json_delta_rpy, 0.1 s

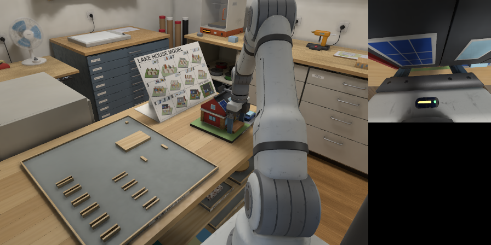R 461 -418 27, -1 0 -100, 15 -99 0, 89. Base. Camera -56 345 585, 63 -57 -52, -67 -74 1

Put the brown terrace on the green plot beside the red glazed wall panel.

{"arm": {"grip": 0.95}}
